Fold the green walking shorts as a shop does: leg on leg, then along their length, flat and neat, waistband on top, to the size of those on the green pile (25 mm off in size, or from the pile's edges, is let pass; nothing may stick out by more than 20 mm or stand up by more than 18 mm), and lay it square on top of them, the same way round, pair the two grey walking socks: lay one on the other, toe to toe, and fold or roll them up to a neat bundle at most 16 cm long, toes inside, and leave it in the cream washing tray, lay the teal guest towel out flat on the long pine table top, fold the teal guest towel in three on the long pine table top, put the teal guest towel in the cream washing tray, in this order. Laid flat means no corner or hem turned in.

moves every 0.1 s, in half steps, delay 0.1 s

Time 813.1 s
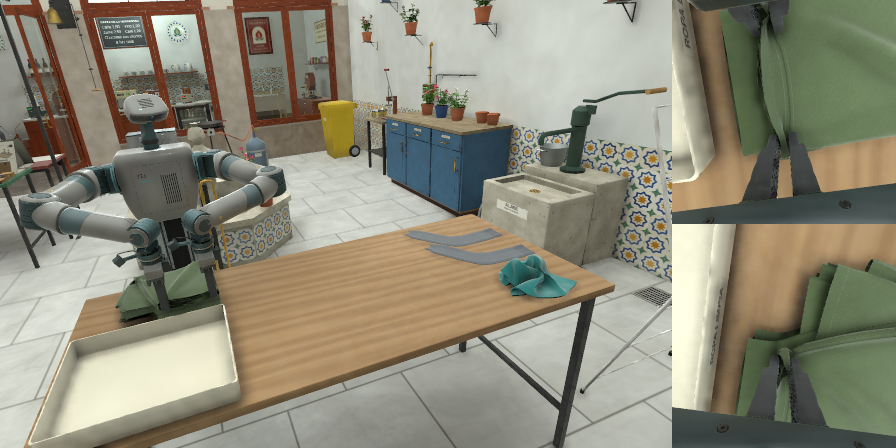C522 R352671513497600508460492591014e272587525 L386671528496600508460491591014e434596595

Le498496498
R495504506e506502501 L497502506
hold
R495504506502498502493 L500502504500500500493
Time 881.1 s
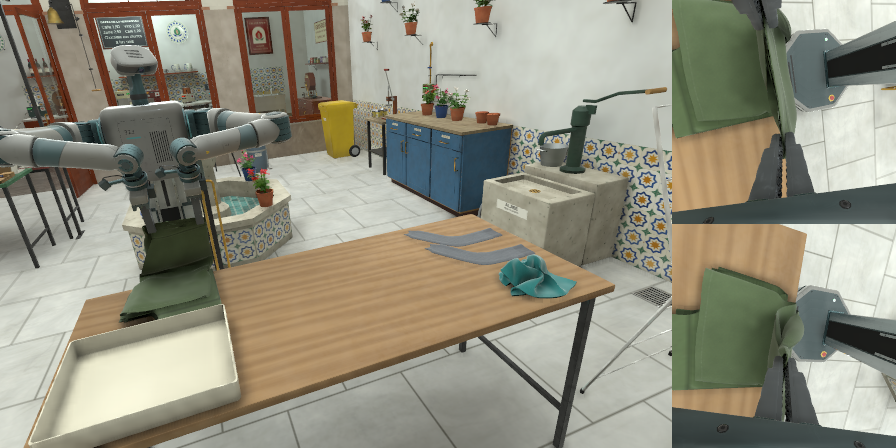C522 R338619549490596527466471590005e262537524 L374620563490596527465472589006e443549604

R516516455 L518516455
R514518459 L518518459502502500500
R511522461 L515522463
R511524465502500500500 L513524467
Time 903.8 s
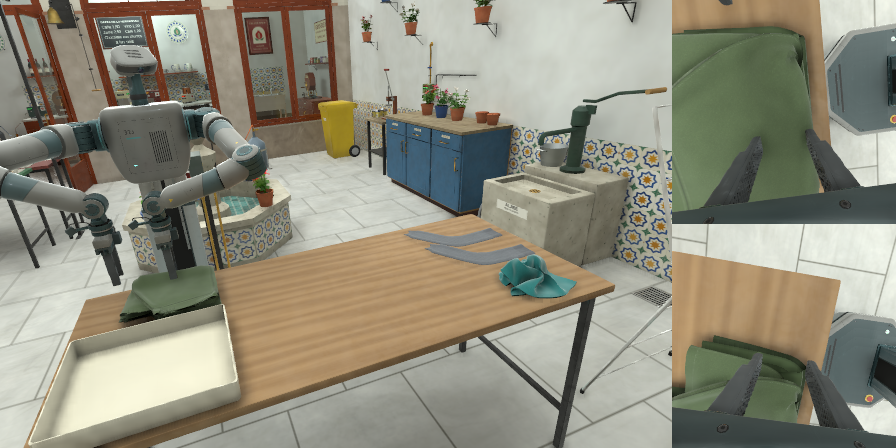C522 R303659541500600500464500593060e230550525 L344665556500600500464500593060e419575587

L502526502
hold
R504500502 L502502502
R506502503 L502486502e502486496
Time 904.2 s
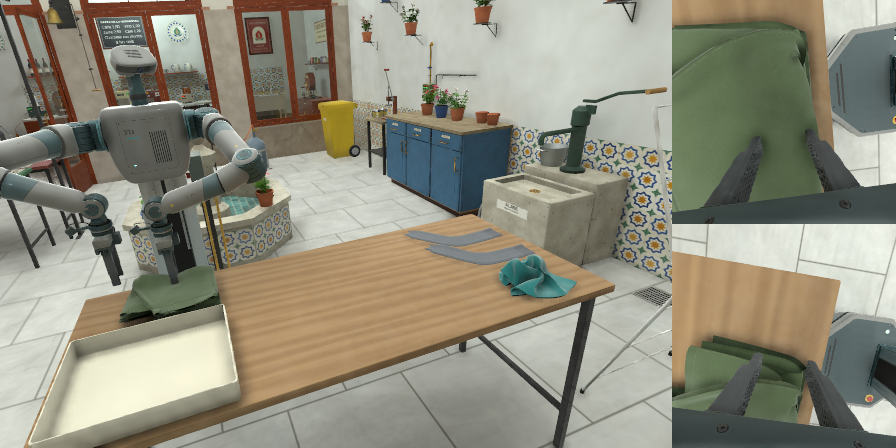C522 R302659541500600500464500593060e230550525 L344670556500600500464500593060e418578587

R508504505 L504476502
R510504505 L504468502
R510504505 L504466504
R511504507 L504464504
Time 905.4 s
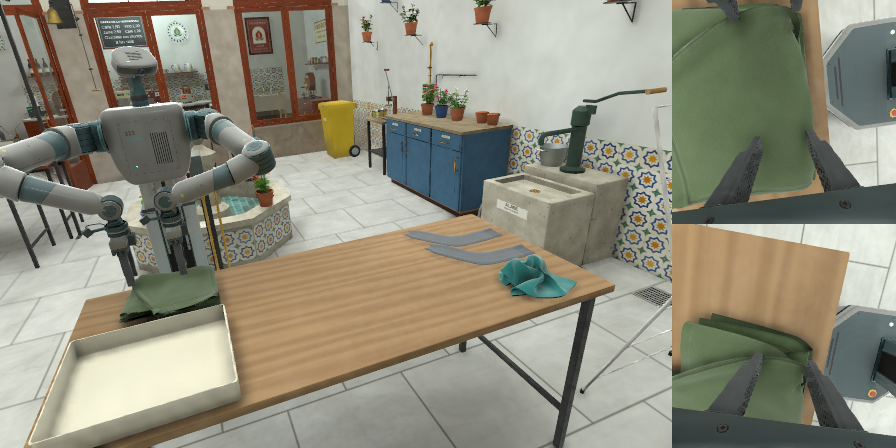C522 R313662544500600500464500593060e242554523 L353663559500600500464500593060e427572592

R500532504 L500532502
R502532504 L502532502
R502526502 L502528504
R502518502
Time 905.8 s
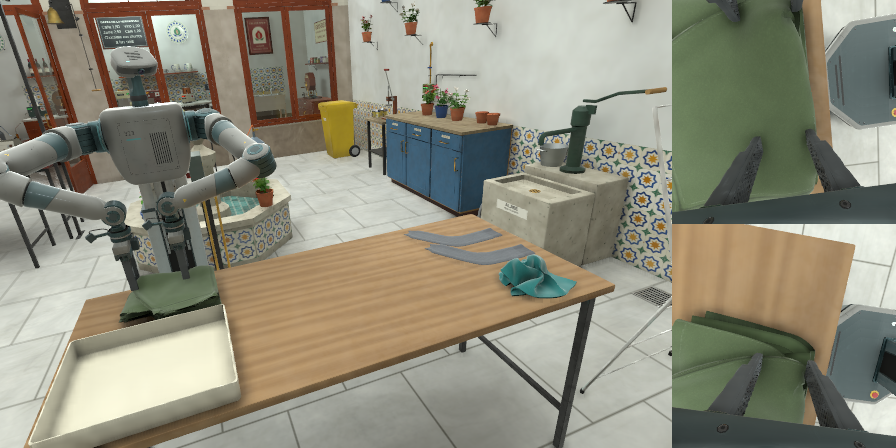C522 R314667545500600500464500593060e244557523 L353668559500600500464500593060e427575593

hold
hold
hold
hold
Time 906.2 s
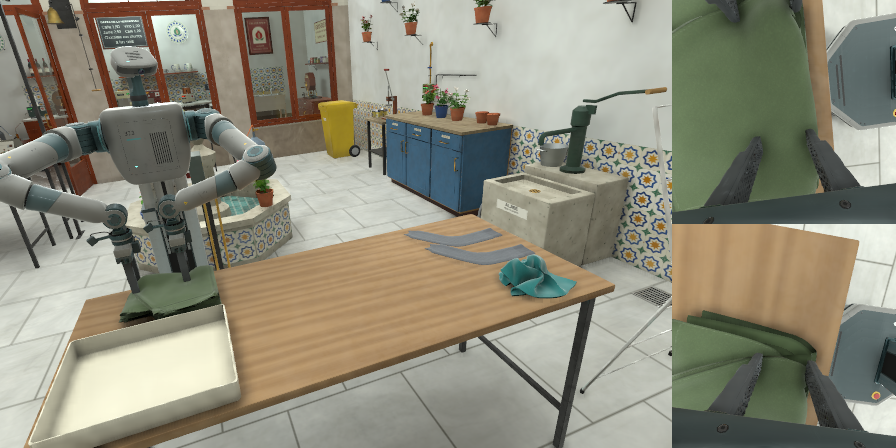C522 R314670545500600500464500593060e244559523 L353670560500600500464500593060e427577593

R502490502 L502492502
R502480502 L502480502
R504470502 L504470502
R504466504 L504466504
R504464504 L504464504
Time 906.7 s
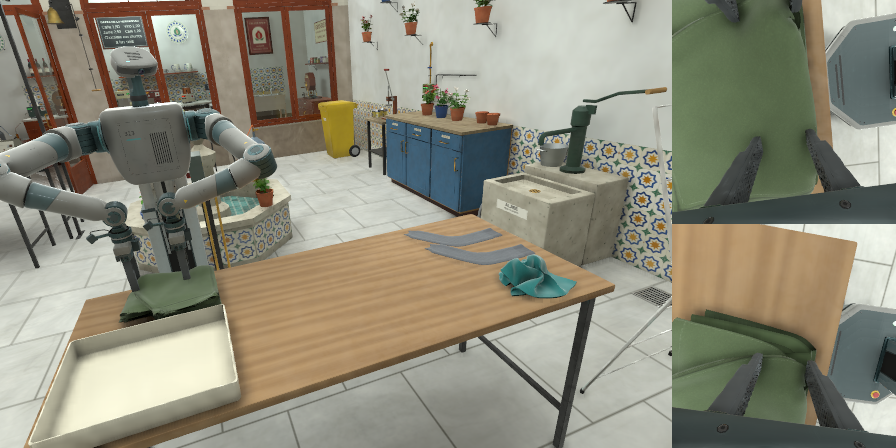C522 R314667545500600500464500593060e244558523 L354667560500600500464500593060e427576593

R504466504 L506466505
R517474510 L517474510
R533484515 L533484515
R548494520 L546494520
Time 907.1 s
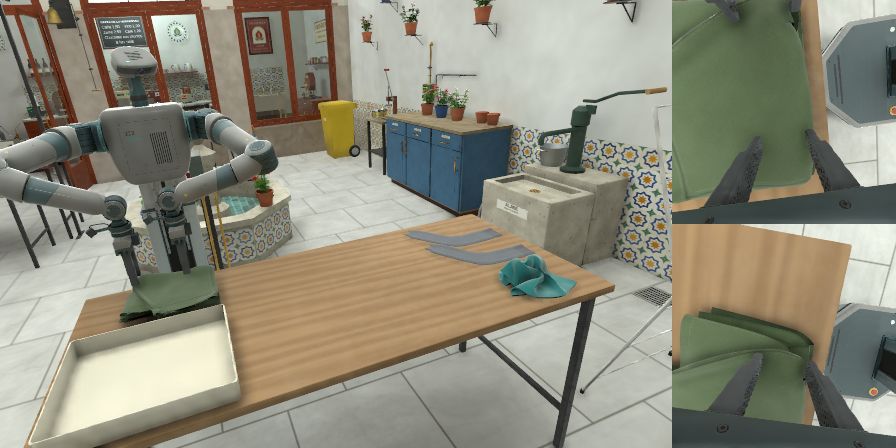C522 R316662546500600500464500593060e244555523 L355662560500600500464500593060e429572593

R552498523 L550500521
R539508517e544508500 L541510516
R521518510 L523518510e513508515
R508528505 L507526507e500512504
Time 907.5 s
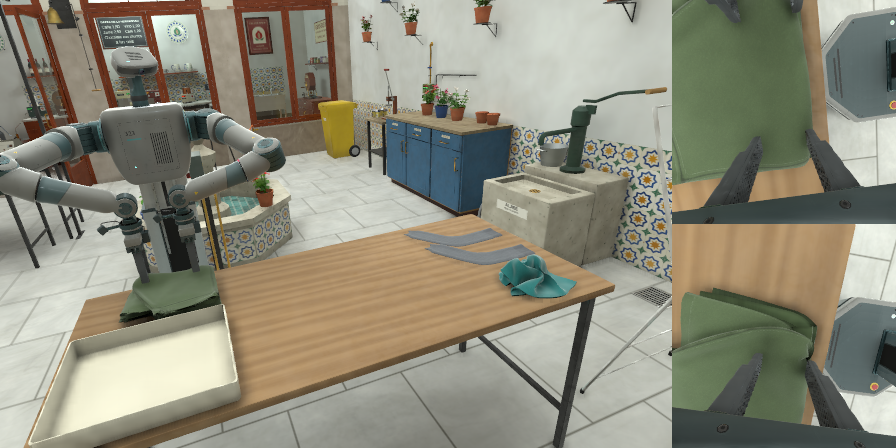C522 R323663548500600500464500593060e252556523 L362663563500600500464500593060e435572598

R502530502 L502530502
R500534502 L500532502
R500532502 L502532502
hold
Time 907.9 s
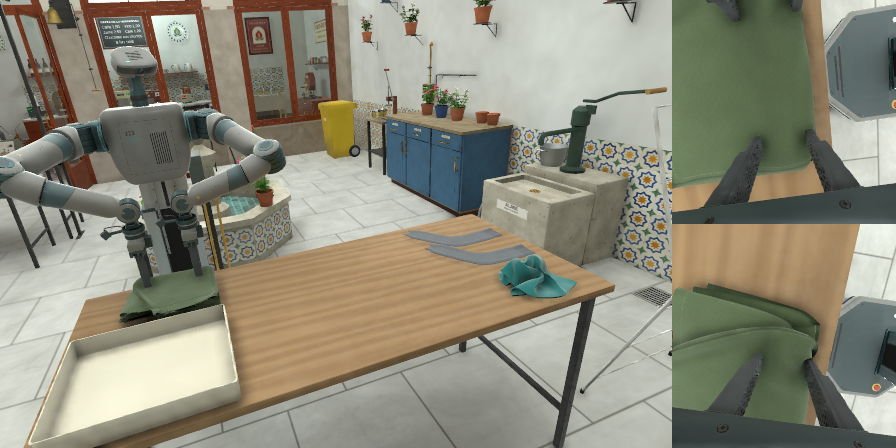C522 R324667549500600500464500593060e254558523 L363668563500600500464500593060e435574599

hold
R500498502 L500496502
R500486502 L502484502
R502476502 L502474500
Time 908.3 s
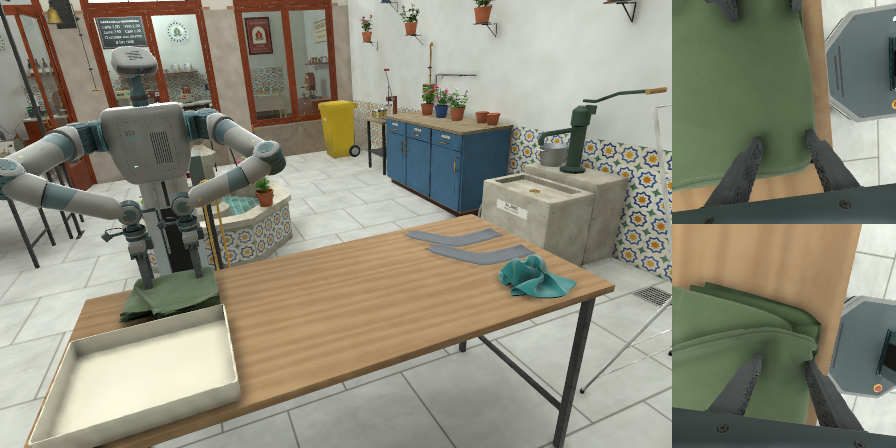C522 R324668549500600500464500593060e254560523 L363669564500600500464500593060e435575600

R502470502 L502468502
R502466502 L502464502
R506466505 L504464504
R517474510 L513474507
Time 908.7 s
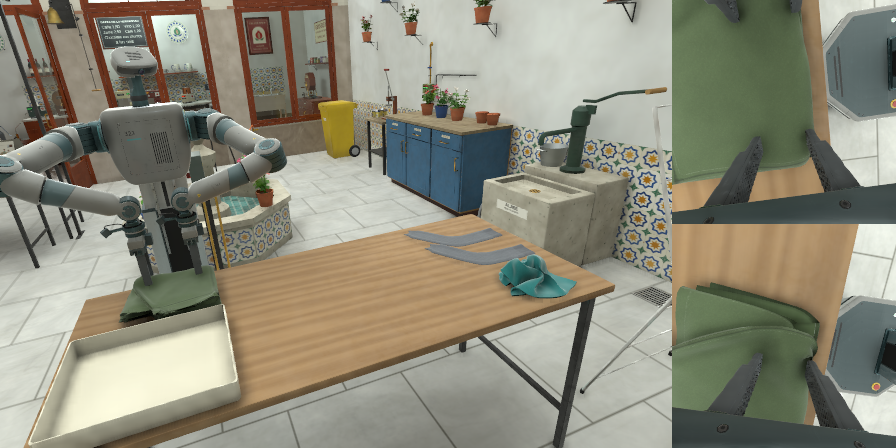C522 R324664549500600500464500593060e254557523 L364664564500600500464500593060e436573600

R533484515 L523484510
R546492520 L533494515
R550498521 L535500515
R539508517 L527510512
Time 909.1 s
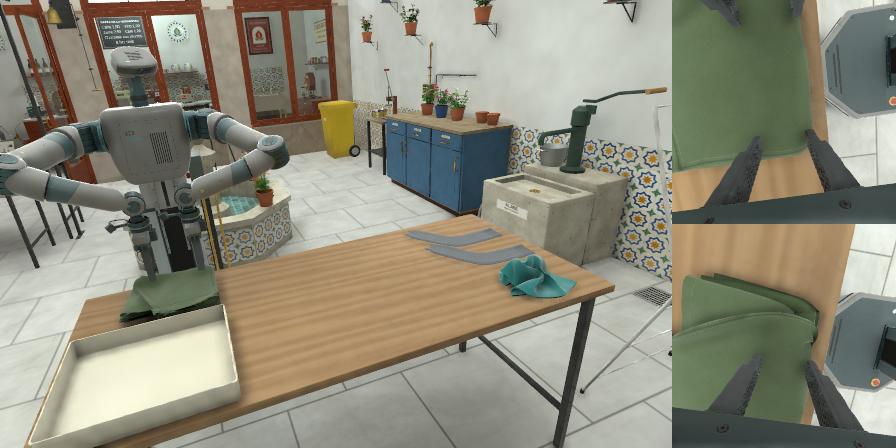C522 R329662551500600500464500593060e258556523 L367662565500600500464500593060e439570602

R521520512 L515518509
R506528505 L506526505
R500532502 L502530502
R500532502e508520503 L500532502
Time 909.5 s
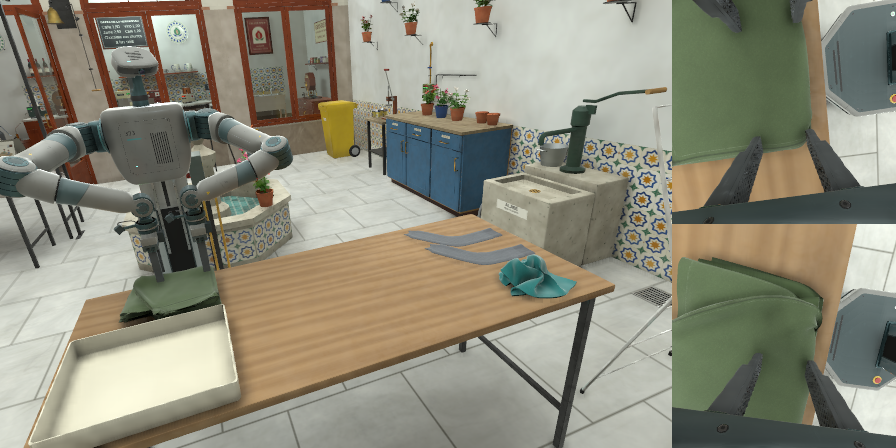C522 R333665552500600500464500593060e263559524 L370665566500600500464500593060e441572605

R500530502 L500530502
R500522502 L500522502
R500510502 L500510502
R498488502 L498490502
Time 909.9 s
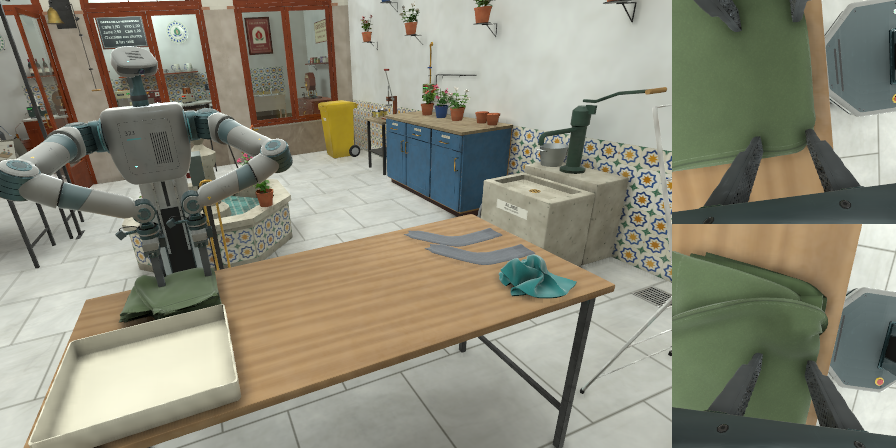C522 R333669552500600500464500593060e264562524 L370669566500600500464500593060e440574605

R498470502 L498472502
R498456500 L498456500e505468494
R500454502 L498452500
R500464502 L498462502
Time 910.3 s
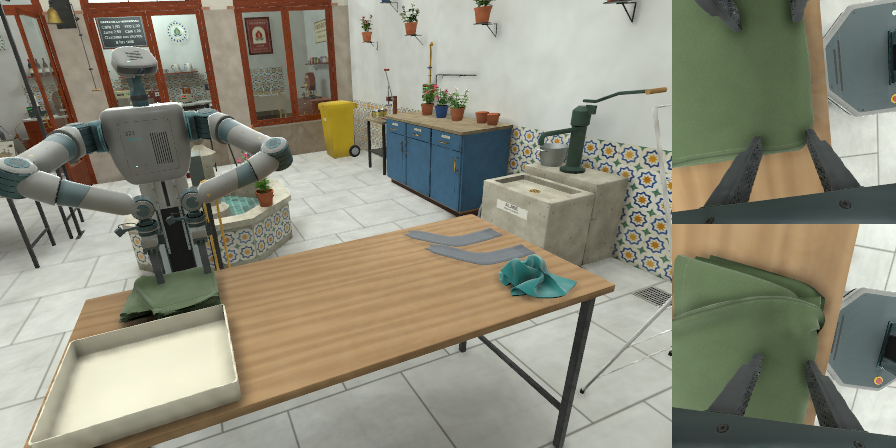C522 R333665552500600500464500593060e264560524 L370666566500600500464500593060e441573605

hold
hold
R498496502
hold
L500498502
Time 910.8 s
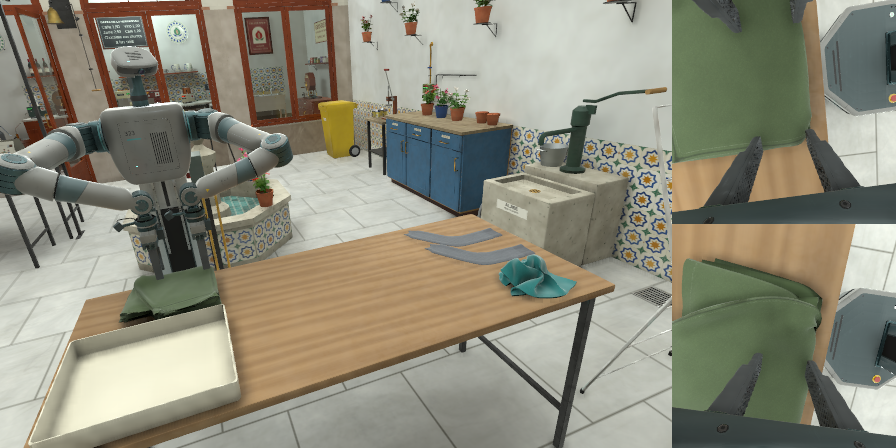C522 R333662552500600500464500593060e263557524 L370662566500600500464500593060e441569605

R500494498500500500460 L502494498500500500460
R501488488 L505486490
R504480480 L508480483
R504476476 L510474479
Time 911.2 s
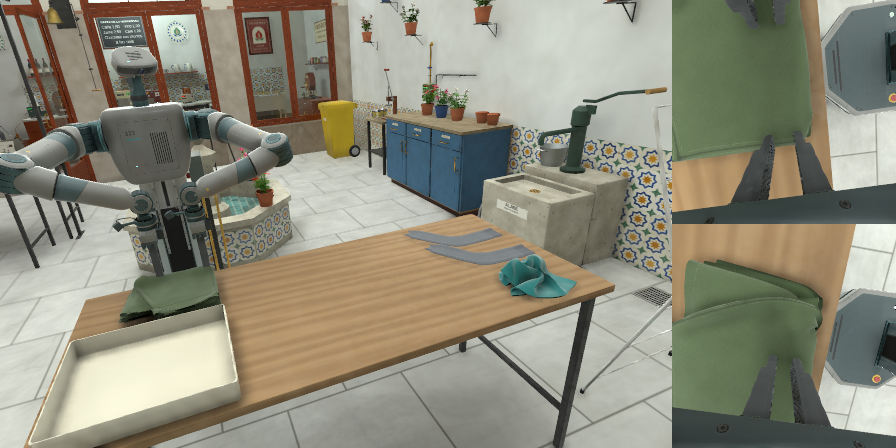C522 R334661551500600500464500593020e263556524 L371661565500600500464500593020e441569605

R511476463 L515478465
R519484441 L525484446
R527490418e506494501 L533492427
R530496406e508496501 L538494413
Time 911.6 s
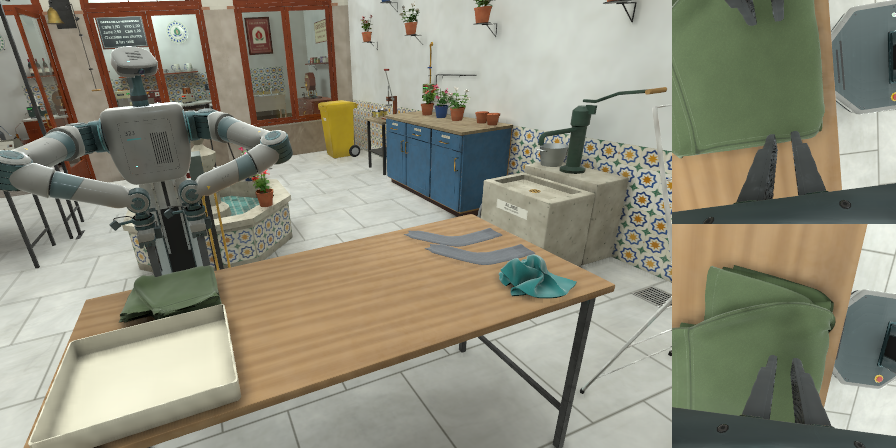C522 R336658545500600500464500593020e262554524 L374658559500600500464500593020e441566604

R533496401 L538496409
R533496401 L540496409
R533496401 L538496409e472496471
R533496401 L540496409e471492469
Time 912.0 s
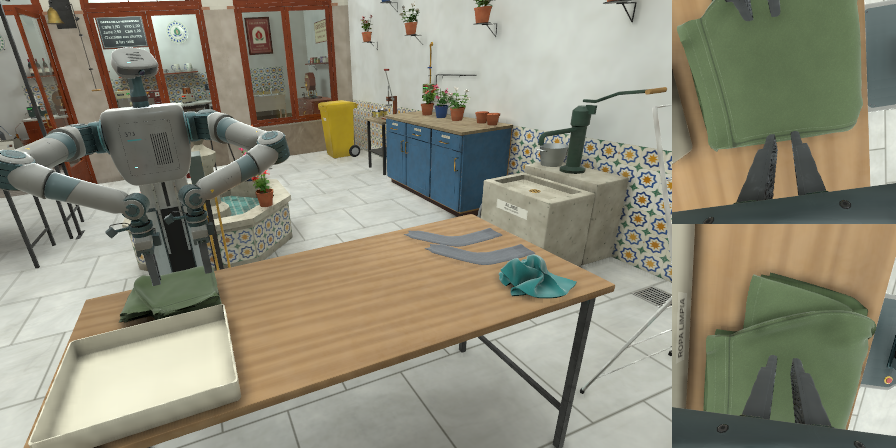C522 R341658529499600501464499593020e264554524 L380658545500600501464499593020e439566601

R533496401 L540496409e467496467
R533498401 L540496409
R528496416 L533496425
R517496447 L520496454
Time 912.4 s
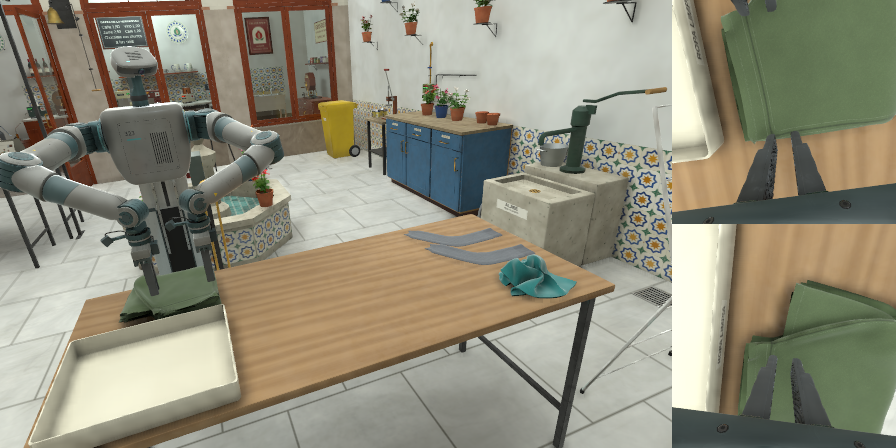C522 R346657513499600501464499593020e269556525 L386658530500600501464499593020e435565597

hold
L500496496
hold
R498498500
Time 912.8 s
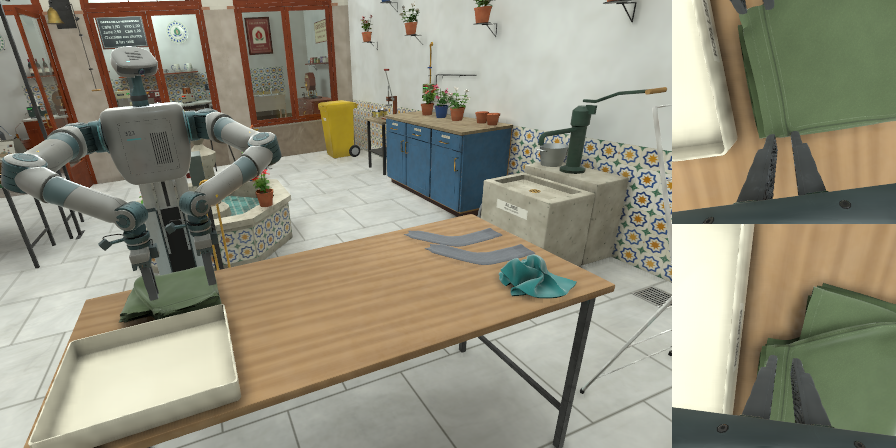C522 R348657508500600500464499593020e271557525 L388657526500600500464500593020e432565595

R498502500 L500500500
R500512498 L502512498
R502522496 L502522496
R505532494 L505532494
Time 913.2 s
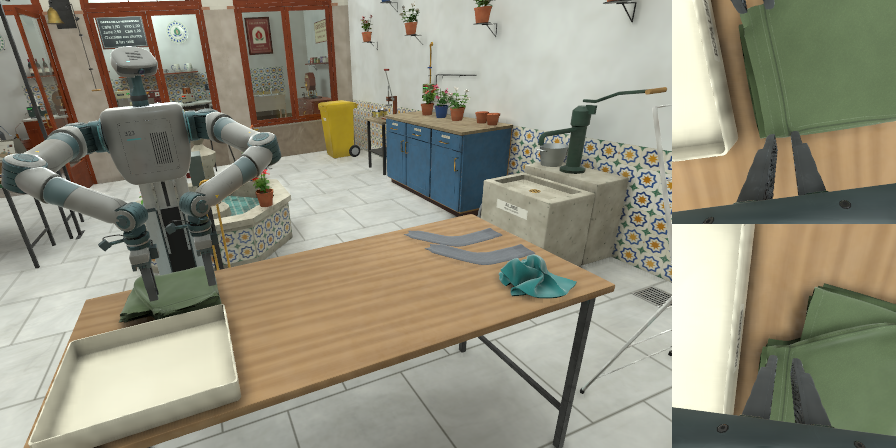C522 R348658508500600500464500593020e271557525 L389658525500600500464500593020e432566595

R505534494 L505536492
R502534496 L505536494
R500532500 L502532498
R498530502 L500528500
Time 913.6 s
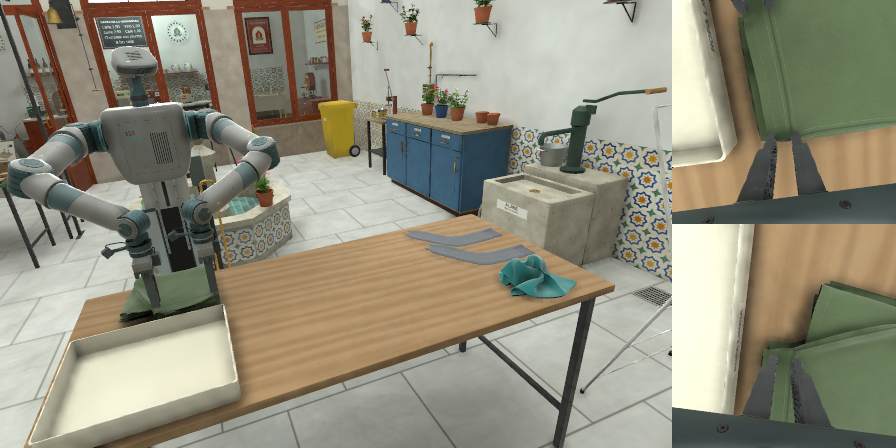C522 R349664507500600500464499593020e273561526 L389664524500600500464500593020e431569594

R498528502 L498528502
R498528502 L498528504
R498528502 L498528502
L500518502
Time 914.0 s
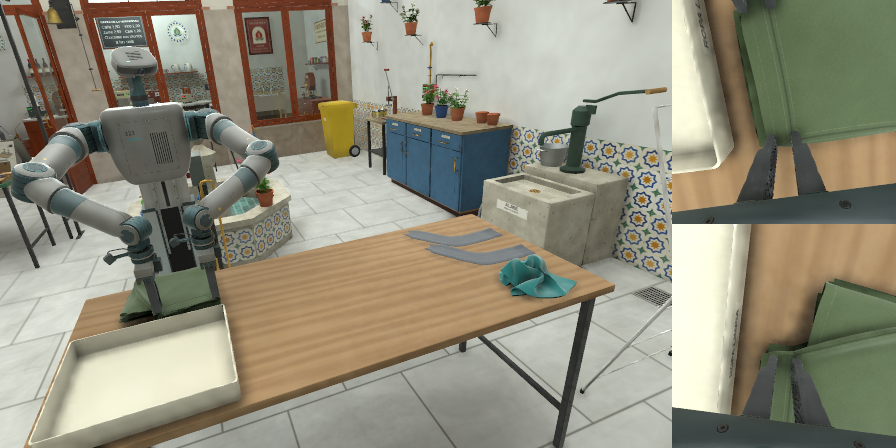C522 R349669507500600500464500593020e274565527 L389669524500600500464500593020e430572594

R498510502
R498504502
hold
L498502502
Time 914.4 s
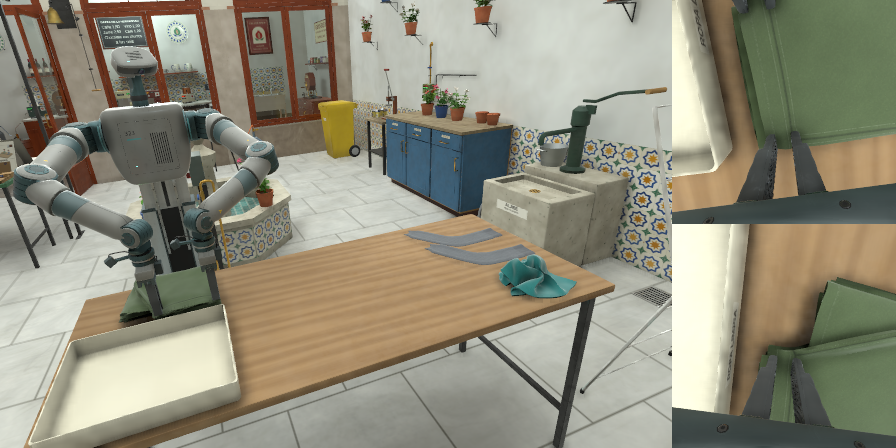C522 R349671507500600500464500593020e275566527 L390670524500600500464500593020e429574594

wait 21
R498486502 L500486502
R498470502 L500472502
R498456502 L500458502e504474496
R500450502 L498452502
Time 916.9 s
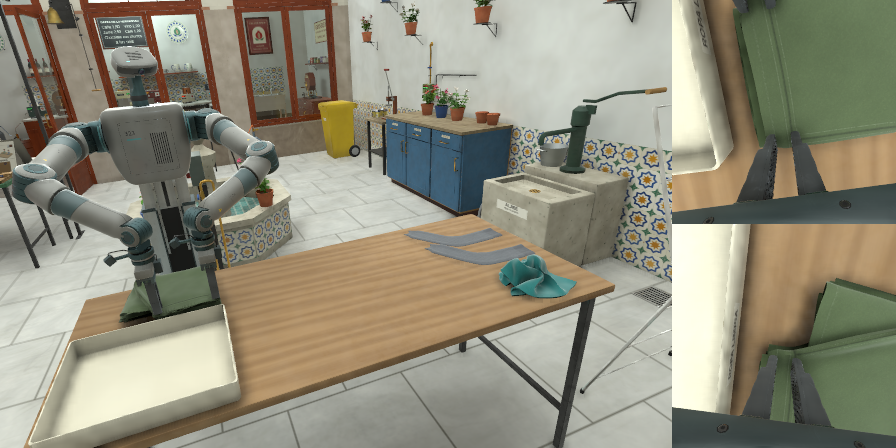C522 R349669507500600500464500593020e274566527 L390669524500600500464500593020e430573594

R500448502 L498448502
R495452508500500500492 L493452509500500500492
R471462532 L481462536
R444476563 L464478569
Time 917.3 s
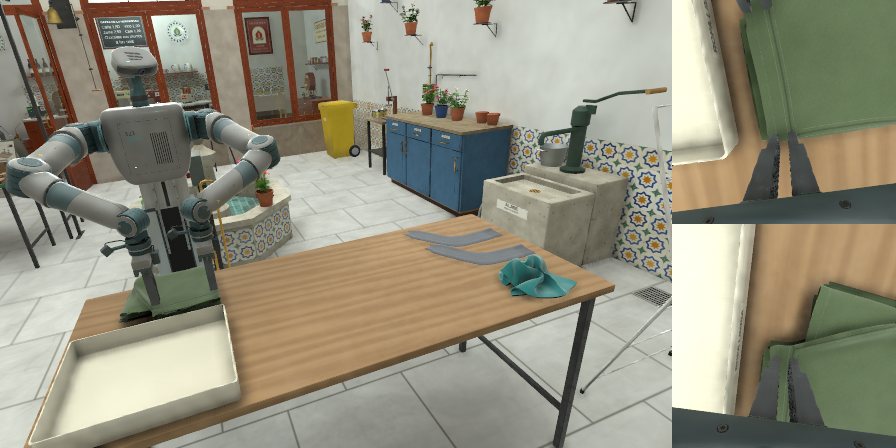C522 R349661507500600500464500593012e273561526 L389661524500600500464500593012e431568594

R422488587e425470485 L451490598e530492527
R413490601 L442494609
R408492604500500500500 L442494613
R408494604 L442496613
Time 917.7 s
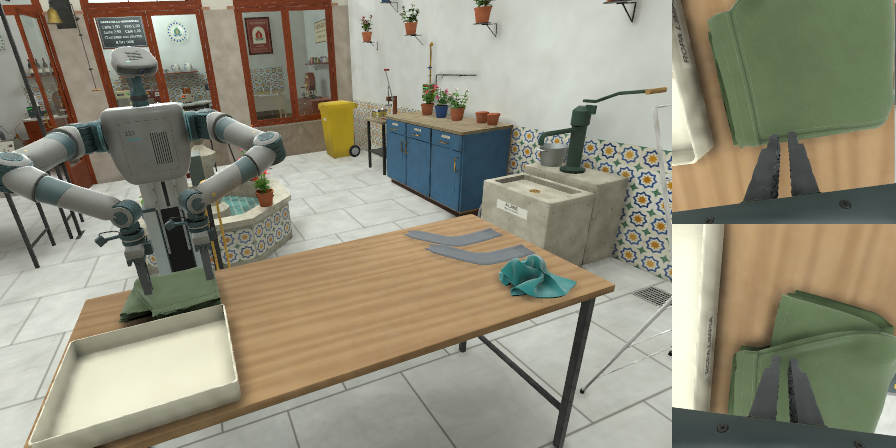C522 R338659520500600499464501593012e262555524 L382659539500600499464501593012e436566598

R408494604 L442496613
R408496604e432488498 L442496613
R408494604 L442496613
R413496601 L444498610e503510506
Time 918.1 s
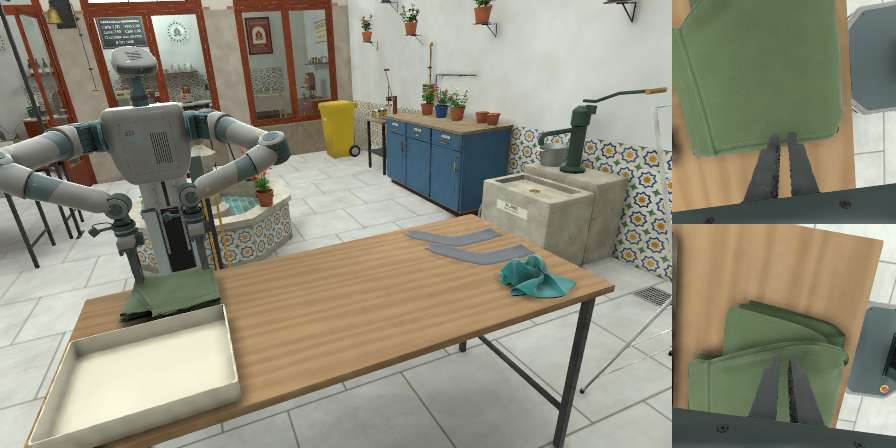C522 R323658536500600499464501593012e250552523 L373659556500600499464501593012e440567602

R433502578 L457506582
R457512552 L471514552
R477520530 L484520527
R486522519 L491524515
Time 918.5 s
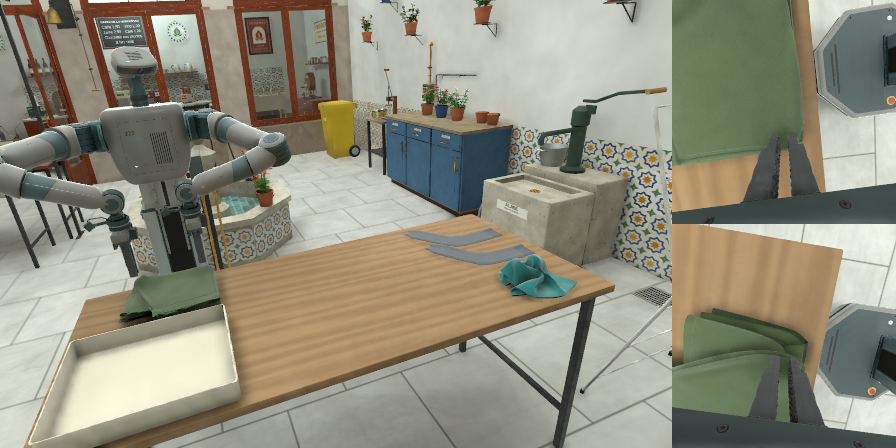C522 R313659547500600499464501593012e242552523 L366660569500600499464501593012e440569603

R493524513 L495524510
R495524508 L497524508
R498526504 L498522504
R498526502 L498522502
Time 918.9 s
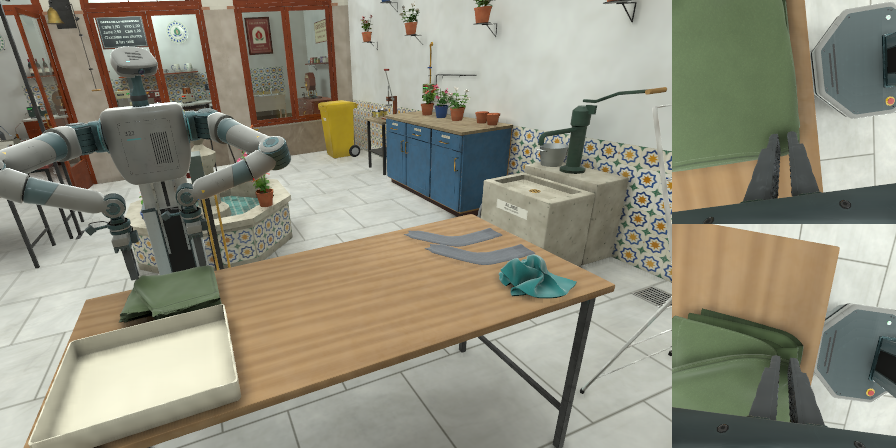C522 R312663549500600500464500593012e242555523 L366664570500600500464500593012e439571603

R500526502 L500522500
R500528502 L500522502
R500528502 L500524502
R500526502 L500522502
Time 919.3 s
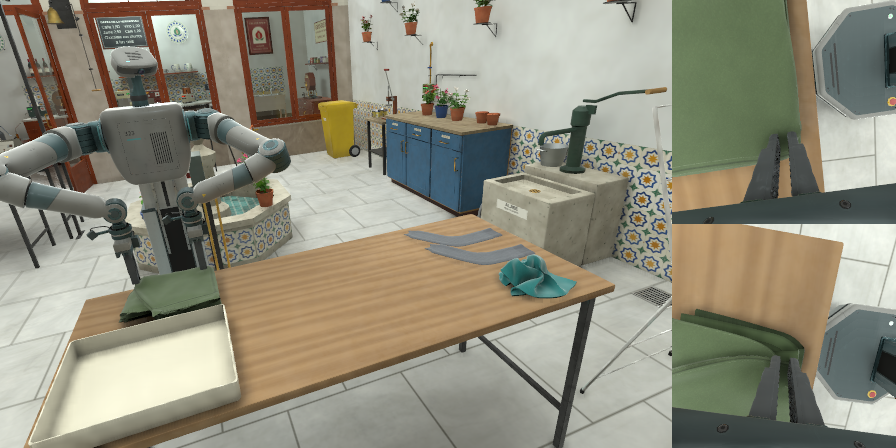C522 R312666549500600500464500593012e242559523 L366667570500600500464500593012e439574603

R500518502 L500516502
L500510502
Re506502501
hold
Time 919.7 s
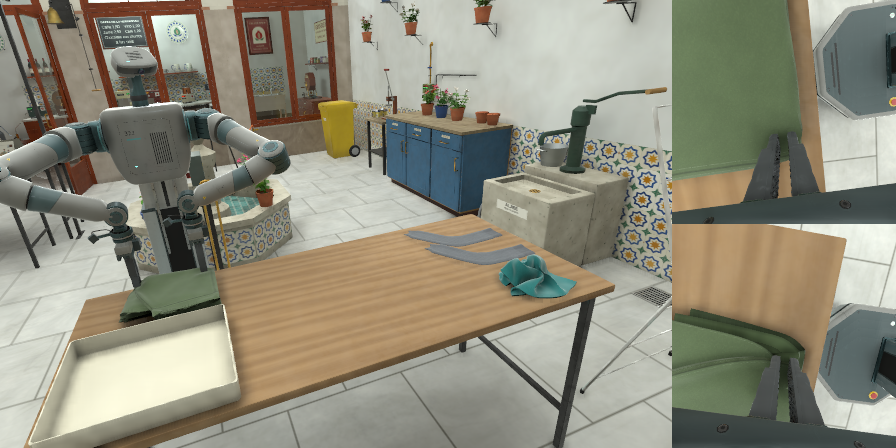C522 R312669549500600500464500593012e243561524 L365670570500600500464500593012e439576603

hold
hold
hold
R498502500
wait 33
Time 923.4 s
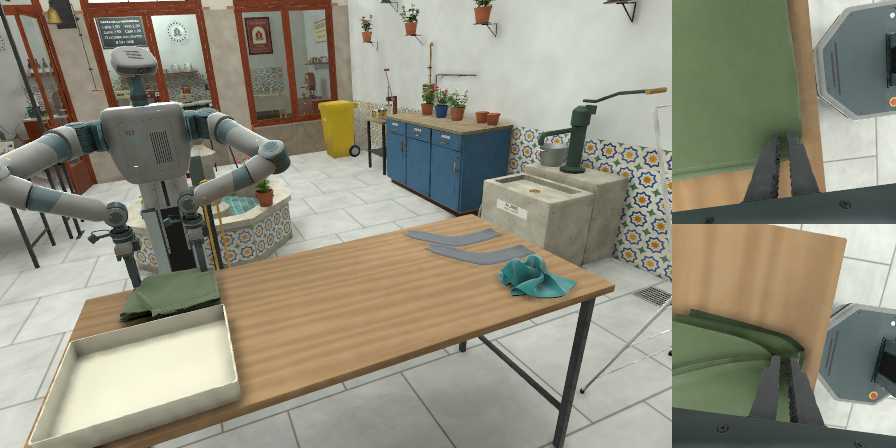C522 R312670549500600500464500593012e243561524 L365670570500600500464500593012e439575604

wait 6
R500492500 L500494502
R500482500 L500484502
R500474500 L500476502
R500468502 L500470502
R500466504 L500466502
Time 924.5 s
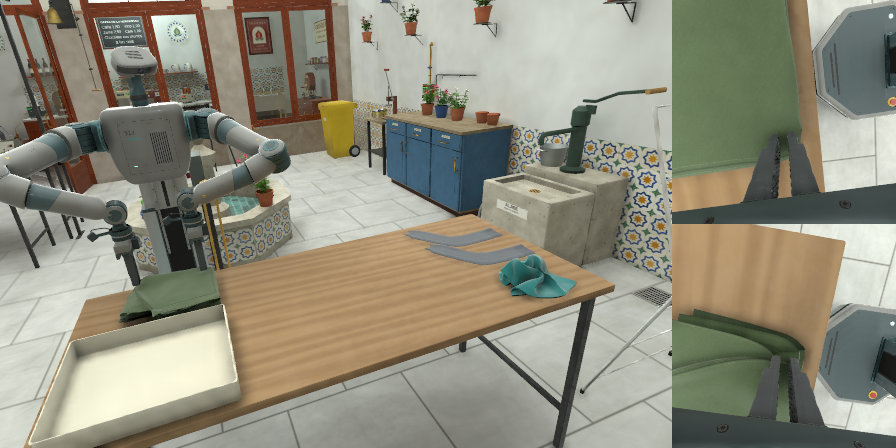C522 R312667549500600500464500593012e242560524 L365667570500600500464500593012e439575604

R500464502 L500464502
R498458500e494466497 L500458502
R498452498 L502452500e503466494
R498446498 L502446498
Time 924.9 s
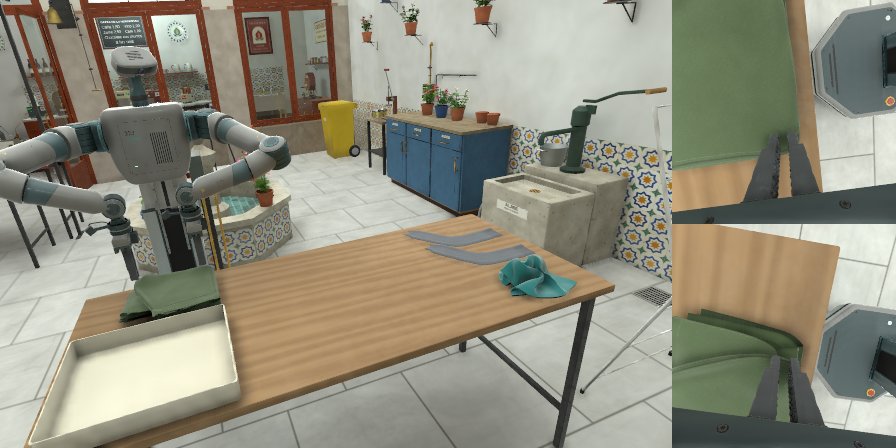C522 R312662549500600500464500593012e242556523 L366662570500600500464500593012e440571603

R498446498 L504446500
R498462500 L502462500
R498478500
hold
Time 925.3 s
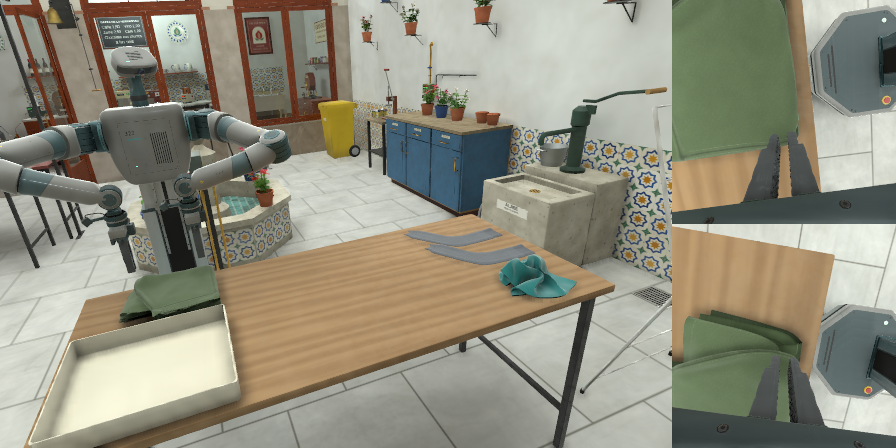C522 R312654549500600500464500593012e240549523 L366654569500600500464500593012e441566603

hold
L500498502
hold
hold
hold
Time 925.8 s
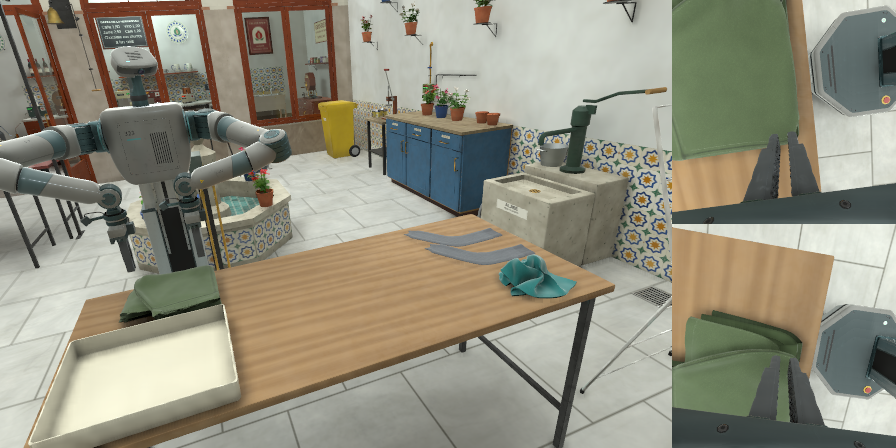C522 R312654548500600500464500593012e240549523 L366654569500600500464500593012e441565603

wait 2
R508496473500500500527 L514496475500500500526
R519492445 L527492448
R527490420 L539488423
R528488412 L544488416
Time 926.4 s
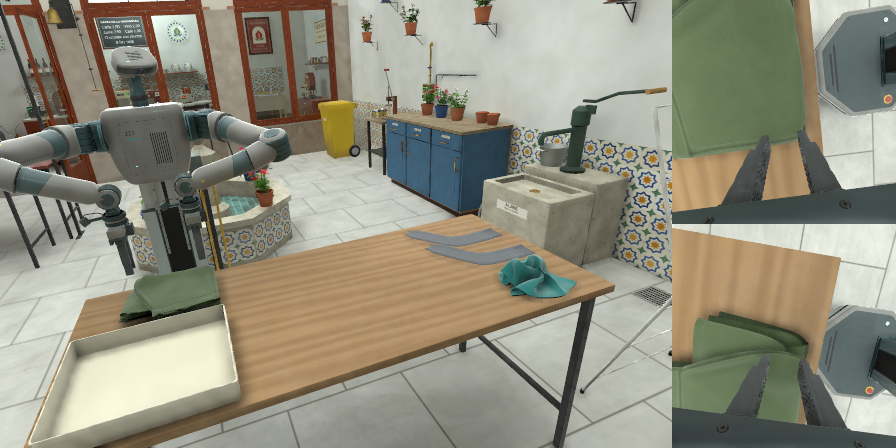C522 R313653543500600500464500593039e240548523 L369653565500600500464500593038e441564603

R528488408 L546488414
R528488414e512494499 L543488418
R520490437e514496499 L531490441e489492487
Re510496499 L517492467e491492489
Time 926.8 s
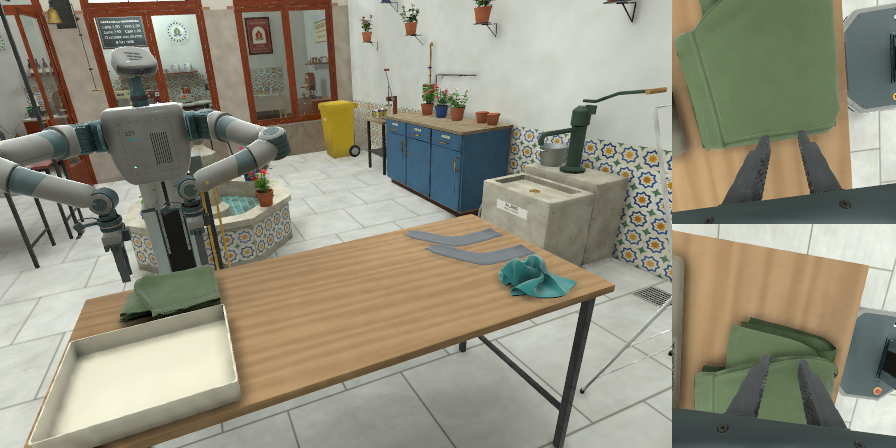C522 R318652529500600500464500593039e241548523 L376652551500600501464499593038e440563602

hold
L500498498
hold
hold
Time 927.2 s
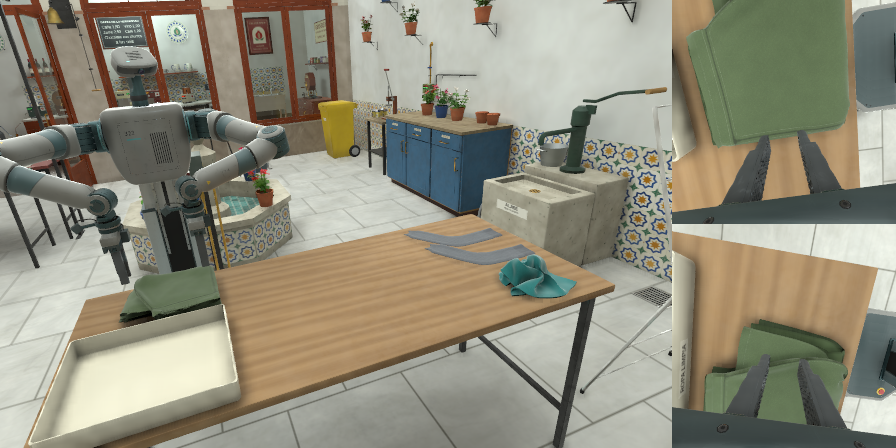C522 R319651526500600500464500593039e242547523 L377651548500600500464500593038e440561601

R500508526500500500483
R501518552
R501526576
R500530586
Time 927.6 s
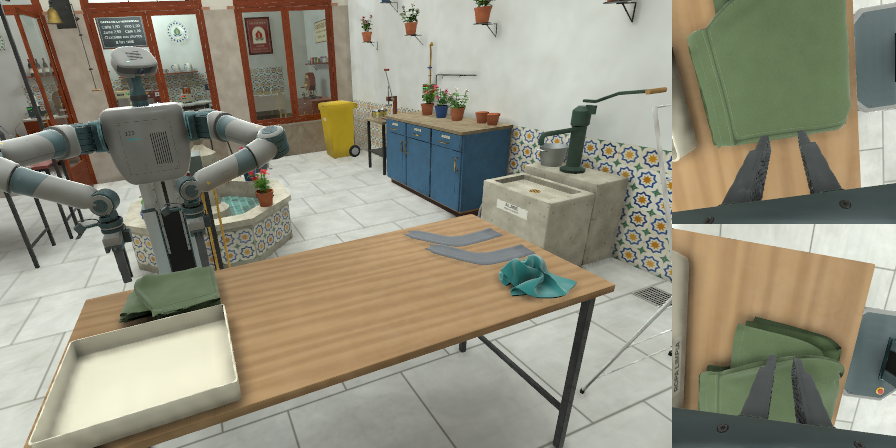C522 R319653530500600500464500593022e243547523 L377651548500600500464500593038e440561601

R500530588
R501528582
R501520560
Re514506499
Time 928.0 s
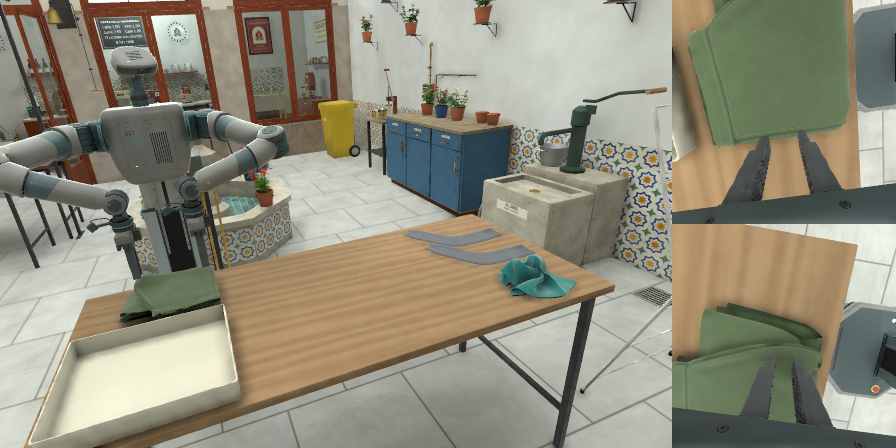C522 R319658544500600500464500593022e246552523 L377651548500600500464500593038e440561601

hold
hold
R498498504
hold
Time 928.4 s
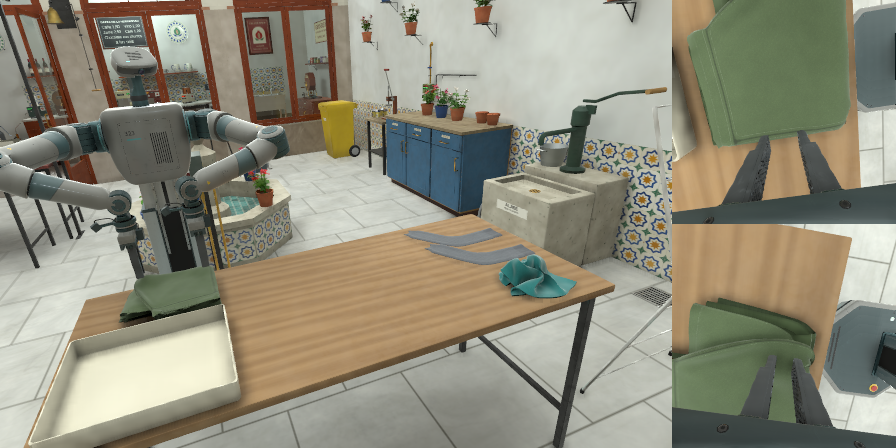C522 R319659546500600500464500593022e248552523 L377651548500600500464500593038e440561601

R498506504
R498520502
R500534502
R500542500
R500542502
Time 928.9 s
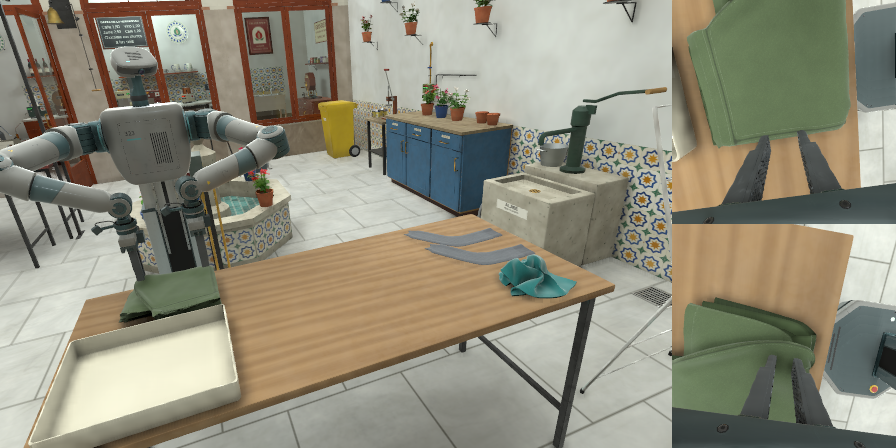C522 R319662546500600500464500593022e248554523 L377651548500600500464500593038e440561601

R500536502
R500530502
R498526502
R498522502
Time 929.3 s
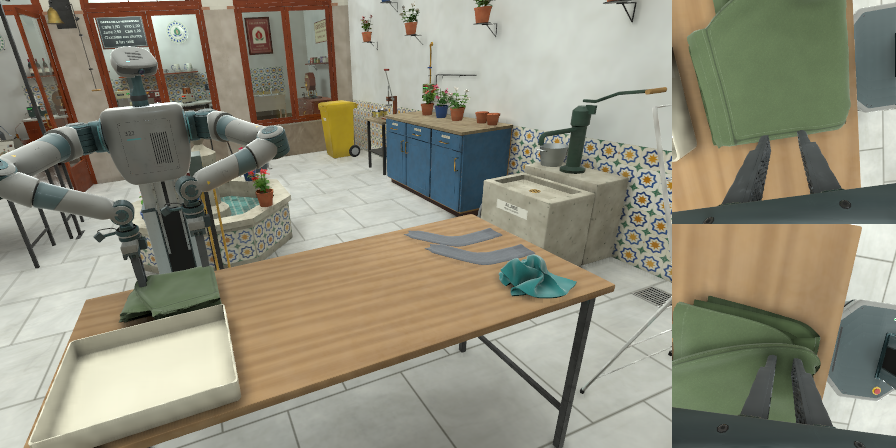C522 R319668546500600500464500593022e249559523 L377651548500600500464500593038e440561601

hold
hold
hold
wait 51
R498486502
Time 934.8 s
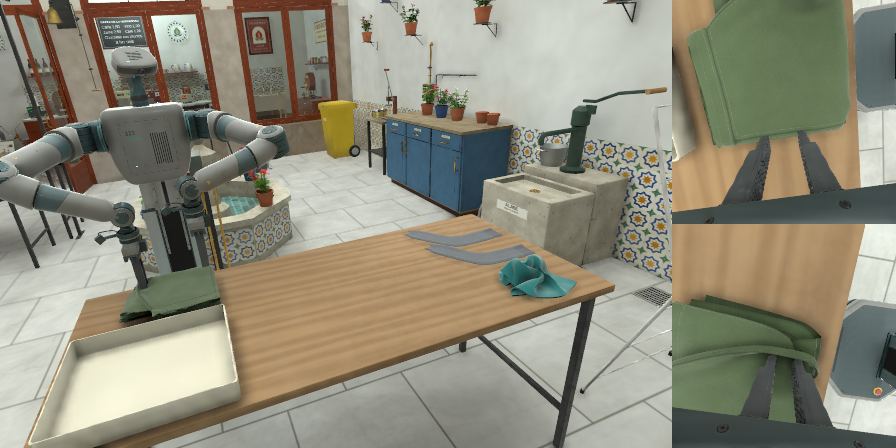C522 R319669546500600500464500593022e249560523 L377651548500600500464500593038e440561601

R498466502
R498448502
R498440502e492456497
R498454504
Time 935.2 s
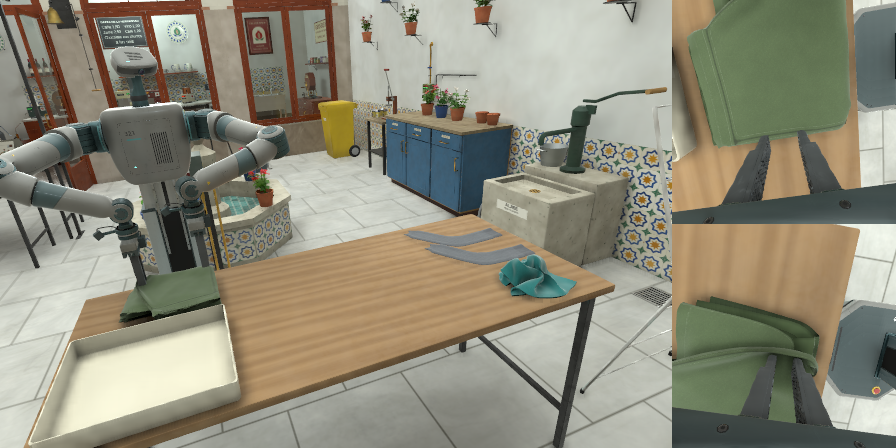C522 R319664546500600500464500593022e248558523 L377651548500600500464500593038e440561601

R498472502
hold
hold
hold
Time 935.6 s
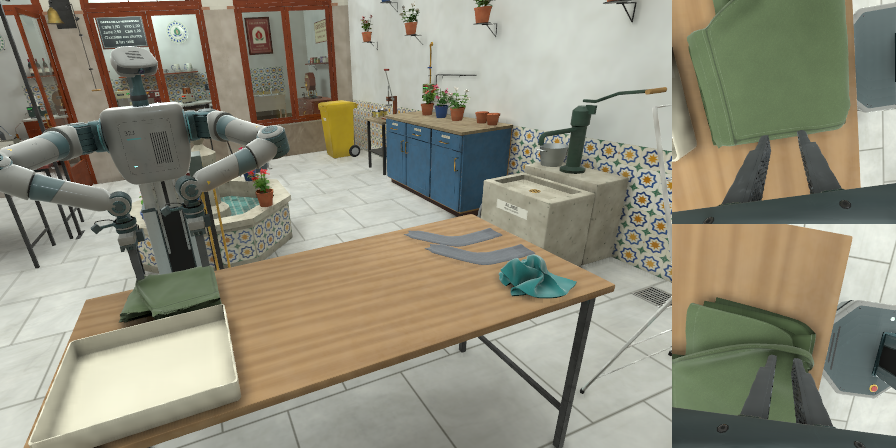C522 R319660546500600500464500593022e248553523 L377651548500600500464500593038e440561601

hold
R500486480
R500472458
R499462438
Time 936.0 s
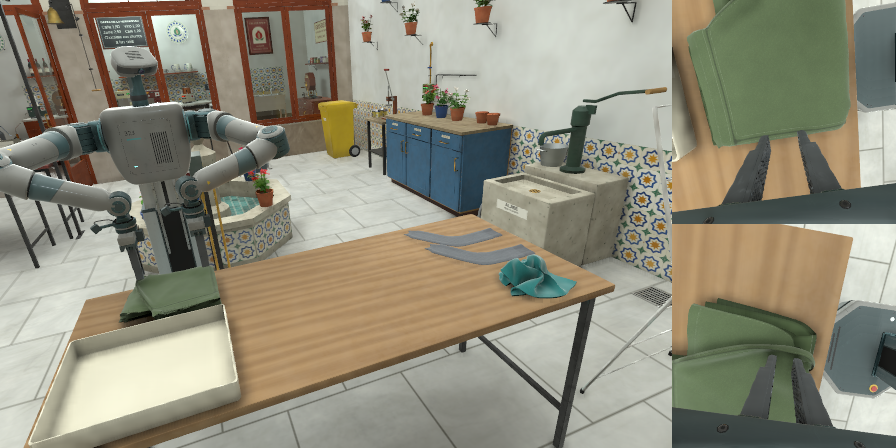C522 R319660546500600500464500593022e248553523 L377651548500600500464500593038e440561601

R498458430
R498458430
R500458432
R500468452
